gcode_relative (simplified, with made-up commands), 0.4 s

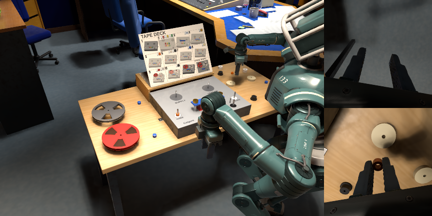R 319 -391 102, 0 -1 -100, 14 -99 1, 16. L 350 399 179, 0 0 -100, -55 83 0, 41. Base. Camera 274 1056 838, 28 -76 -59, -94 -34 -2

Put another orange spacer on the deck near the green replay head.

T1 G91 G1 X-5.9 Y91.8 Z18.3 A0.1 B-0.1 C0.5 S0.0
